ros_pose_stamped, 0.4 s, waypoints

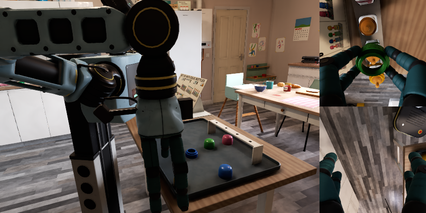R 291 -449 294, 0 0 -100, -34 94 0, 112, tips 19 -66 131, 19 66 131, -19 66 131, -19 -66 131. L 69 744 207, 1 -2 -100, -86 -52 0, 36, tips 19 26 131, 19 -26 131, -19 -27 131, -19 27 131. Base. Camera 348 -717 492, -19 94 -29, 98 18 -5
right_pose: {position: {x: 0.2905, y: -0.4485, z: 0.2938}, orientation: {x: -0.172, y: 0.985, z: -0.002, w: 0.001}}
right_gripper: {position: 0.1117}
right_thumb: {thumb_x: 0.0186, thumb_y: -0.0659, thumb_z: 0.1311}
right_index: {index_x: 0.0186, index_y: 0.0659, index_z: 0.1311}
right_middle: {middle_x: -0.0186, middle_y: 0.0658, middle_z: 0.1312}
right_ring: {ring_x: -0.0186, ring_y: -0.0658, ring_z: 0.1312}
left_pose: {position: {x: 0.0691, y: 0.7442, z: 0.2071}, orientation: {x: 0.870, y: -0.492, z: 0.011, w: 0.005}}
left_gripper: {position: 0.0364}
left_thumb: {thumb_x: 0.0186, thumb_y: 0.0262, thumb_z: 0.1306}
left_index: {index_x: 0.0186, index_y: -0.0264, index_z: 0.1309}
left_middle: {middle_x: -0.0186, middle_y: -0.0272, middle_z: 0.1310}
left_ring: {ring_x: -0.0186, ring_y: 0.0269, ring_z: 0.1307}
base: {forward: 0.0000, left: 0.0000, turn_left: 0.000}

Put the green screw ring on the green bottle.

right_pose: {position: {x: 0.2907, y: -0.4485, z: 0.2937}, orientation: {x: -0.172, y: 0.985, z: -0.002, w: 0.001}}
right_thumb: {thumb_x: 0.0186, thumb_y: -0.0658, thumb_z: 0.1312}
right_index: {index_x: 0.0186, index_y: 0.0657, index_z: 0.1312}
right_middle: {middle_x: -0.0186, middle_y: 0.0657, middle_z: 0.1312}
right_ring: {ring_x: -0.0186, ring_y: -0.0657, ring_z: 0.1312}
left_pose: {position: {x: 0.0471, y: 0.7794, z: 0.1746}, orientation: {x: 0.913, y: -0.408, z: 0.001, w: -0.001}}
left_gripper: {position: 0.0218}
left_thumb: {thumb_x: 0.0181, thumb_y: 0.0164, thumb_z: 0.1281}
left_index: {index_x: 0.0186, index_y: -0.0114, index_z: 0.1266}
left_middle: {middle_x: -0.0186, middle_y: -0.0118, middle_z: 0.1266}
left_ring: {ring_x: -0.0186, ring_y: 0.0114, ring_z: 0.1269}
base: {forward: -0.0002, left: 0.0000, turn_left: 0.000}
